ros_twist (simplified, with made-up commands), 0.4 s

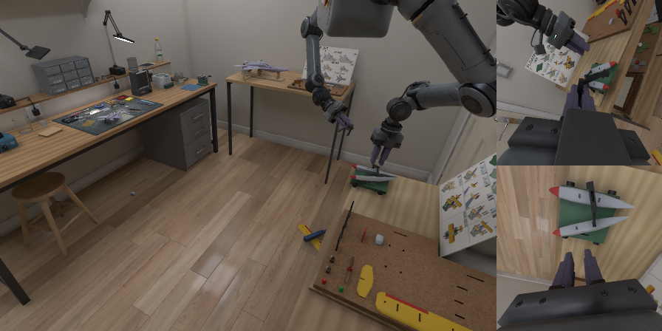R 178 -102 970, -11 -5 -99, 99 -6 -11, 22. L 107 108 1016, 51 -80 -32, -58 -4 -81, 9. Base. Camera -252 -1047 1534, -6 84 -55, 100 8 1

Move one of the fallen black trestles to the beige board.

right_twist: {linear: {x: 0.089, y: 0.173, z: -0.068}, angular: {x: 0.01, y: -0.01, z: 0.00}}
right_gripper: {position: 0.022}
left_twist: {linear: {x: -0.018, y: 0.018, z: 0.035}, angular: {x: 0.11, y: -1.14, z: 0.07}}
left_gripper: {position: 0.000}
cmd_vel: {linear: {x: 0.000, y: 0.000}, angular: {z: 0.000}}
